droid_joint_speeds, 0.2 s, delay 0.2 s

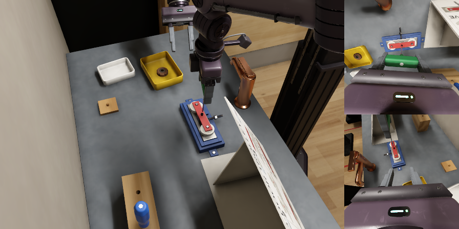R joints 27 49 -47 114 -54 -6 -136, 409 -24 169, 11 74 -66, 99 -14 0, 44. L joints 99 44 -114 118 -71 -3 154, 396 165 173, 0 -1 -100, 15 99 0, 75. Torso joints 882. Base. Camera 612 704 774, -14 -61 -78, -97 24 -2

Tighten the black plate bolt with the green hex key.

[0.00, 0.00, 0.00, 0.00, 0.00, 0.00, 0.00, 0.60, -0.01, 0.00, 0.00, -0.01, 0.01, -0.01, -0.01, 0.40, 0.000, 0.000, 0.000, 0.00]
